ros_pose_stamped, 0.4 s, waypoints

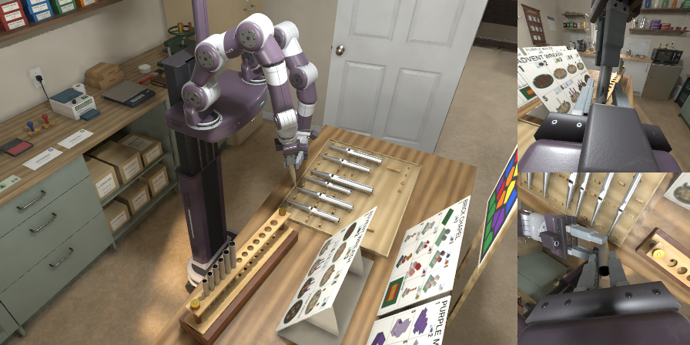R 360 -91 303, -4 32 -95, 60 -75 -28, 21. L 355 -63 256, 26 -96 9, -96 -27 -12, 36. Base. Camera 810 -1109 1147, -38 67 -63, 87 49 0
right_pose: {position: {x: 0.3596, y: -0.0913, z: 0.3033}, orientation: {x: -0.936, y: -0.313, z: -0.033, w: 0.159}}
right_gripper: {position: 0.0214}
left_pose: {position: {x: 0.3546, y: -0.0632, z: 0.2565}, orientation: {x: 0.508, y: -0.443, z: 0.612, w: 0.413}}
left_gripper: {position: 0.0361}
base: {forward: 0.0000, left: 0.0000, turn_left: 0.000}

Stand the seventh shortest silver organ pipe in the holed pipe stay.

right_pose: {position: {x: 0.3556, y: -0.1013, z: 0.3082}, orientation: {x: -0.936, y: -0.313, z: -0.033, w: 0.159}}
right_gripper: {position: 0.0087}
left_pose: {position: {x: 0.3611, y: -0.0018, z: 0.2325}, orientation: {x: 0.588, y: -0.406, z: 0.588, w: 0.379}}
